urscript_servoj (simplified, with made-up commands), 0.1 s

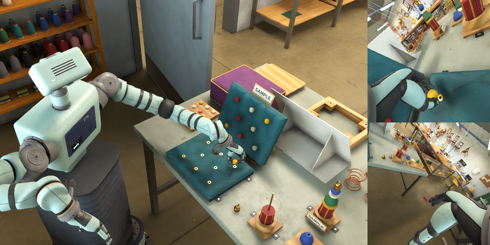R joints 55 121 -35 130 114 -65 60, 403 -355 312, 0 0 -100, 100 0 0, 81, tips 13 -10 103, 18 89 104, 3 90 105. L joints 51 36 -23 72 48 -87 68, 658 302 64, 1 0 -100, -94 -33 -1, 18, tips 12 -23 104, 18 -54 105, 4 -54 105. Torso joints 241. Base. Camera 863 -737 1255, -30 67 -68, 92 40 -1
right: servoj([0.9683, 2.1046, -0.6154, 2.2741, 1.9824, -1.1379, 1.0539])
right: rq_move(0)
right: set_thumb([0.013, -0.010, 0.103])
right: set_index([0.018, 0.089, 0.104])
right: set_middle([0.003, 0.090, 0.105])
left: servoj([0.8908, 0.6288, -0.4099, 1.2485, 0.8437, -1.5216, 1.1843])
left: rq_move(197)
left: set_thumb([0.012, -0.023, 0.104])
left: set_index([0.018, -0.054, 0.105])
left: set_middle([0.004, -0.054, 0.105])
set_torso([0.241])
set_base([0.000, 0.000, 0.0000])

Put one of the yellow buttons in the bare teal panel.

left: servoj([0.8804, 0.6202, -0.4203, 1.2279, 0.8204, -1.4836, 1.1753])
left: rq_move(245)
left: set_thumb([0.012, -0.029, 0.103])
left: set_index([0.017, -0.050, 0.104])
left: set_middle([0.004, -0.052, 0.104])
set_base([0.000, 0.000, 0.0001])
